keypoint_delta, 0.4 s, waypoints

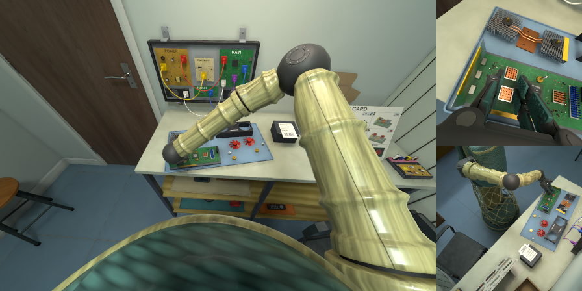R -193 626 496, -9 81 58, 99 0 15, 27. Camera 681, 0 74 67, 100 0 0

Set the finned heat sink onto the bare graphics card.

R500480502
